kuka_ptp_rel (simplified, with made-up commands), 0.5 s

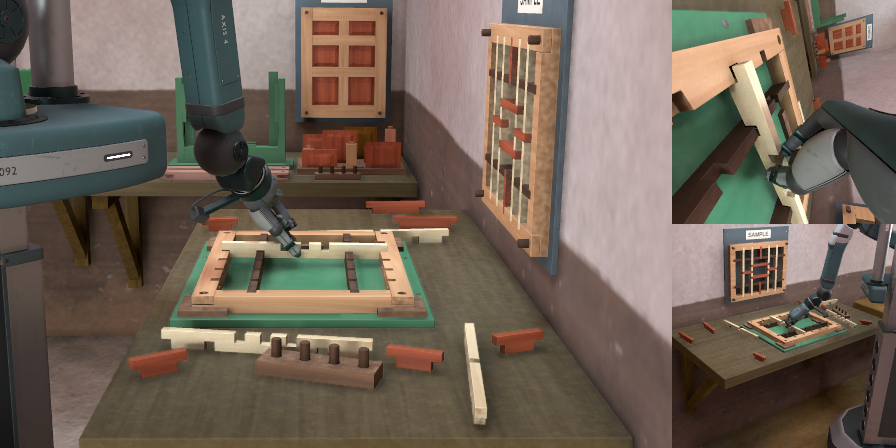R joints -97 56 115 -42 -45, 6 551 41, 38 40 -83, -66 75 6, 0, tips 15 36 124, 16 57 125, 7 44 67. Torso joints 717. Base. Camera 983 -524 413, -62 75 -22, 77 64 1

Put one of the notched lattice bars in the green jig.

PTP_REL {A1 0.18, A2 0.96, A3 -0.16, A4 -0.82, A5 -0.11}
SET_middle({middle_x 0.1, middle_y 1.0, middle_z -3.2})
